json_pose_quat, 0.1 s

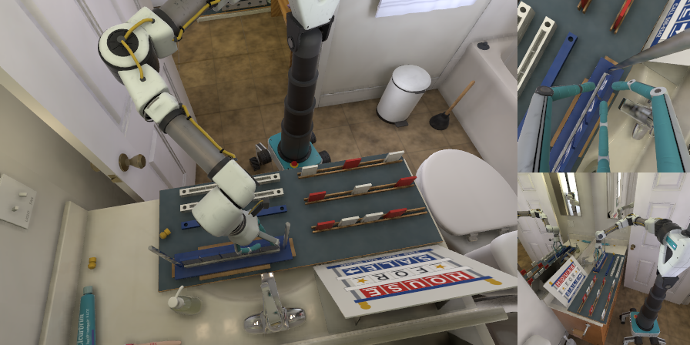R 541 -439 146, 8 29 -95, 96 -28 0, 35, tips 0 -24 199, 21 12 200, -21 12 199. Base. Camera 737 -507 945, -45 16 -88, 42 90 -5
{"arm": {"position": [0.541, -0.439, 0.146], "rotation": [0.094, -0.790, -0.594, -0.123], "gripper": 0.035, "thumb": [0.000, -0.024, 0.199], "index": [0.021, 0.012, 0.200], "middle": [-0.021, 0.012, 0.199]}, "base": [0.000, 0.000, 0.000]}

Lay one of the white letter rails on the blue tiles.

{"arm": {"position": [0.484, -0.437, 0.154], "rotation": [0.077, -0.793, -0.596, -0.098], "gripper": 0.056, "thumb": [0.000, -0.035, 0.199], "index": [0.030, 0.018, 0.200], "middle": [-0.030, 0.017, 0.199]}}
